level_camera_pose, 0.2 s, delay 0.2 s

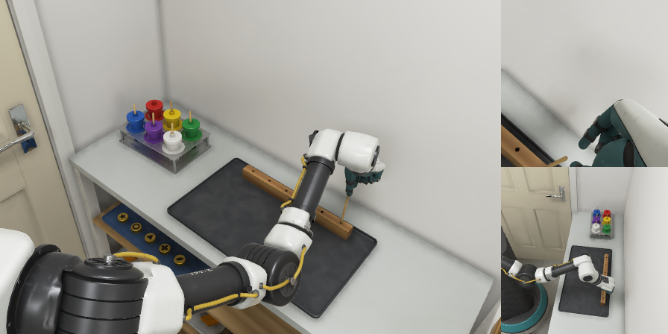R 291 791 807, 0 100 0, 52 0 86, 7, tips 15 31 124, 15 63 125, 6 43 74, -10 40 66, -21 39 60. Base. Camera 1815, 3 67 74, 100 -5 0
R573698452500600500552500586007t500500500i500500500m500500500r500500500l500500500 B500500500

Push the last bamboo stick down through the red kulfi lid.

R573699452500600500552500586008
